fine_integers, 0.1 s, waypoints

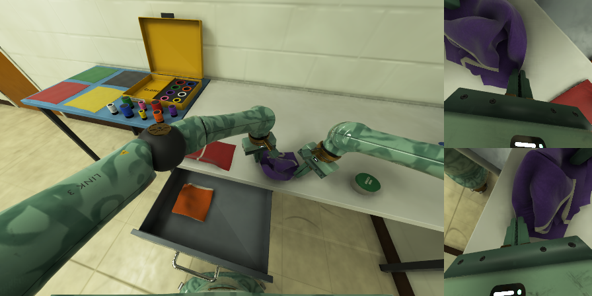R 470 -289 817, 3 26 -96, 88 46 15, 3. L 539 -147 817, 3 -17 -99, -17 97 -17, 3. Base. Head 0 49. Camera 174 0 1300, 66 0 -75, 0 -100 0
46960,-28872,81668,-15408,-25833,-3641,254,53880,-14721,81719,-2761,31015,-2623,282,0,0,0,-4,8492

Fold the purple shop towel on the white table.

46995,-29083,82010,-15903,-25636,-3565,183,53918,-14543,82159,-3569,30896,-2607,125,-22,11,4,-169,8468
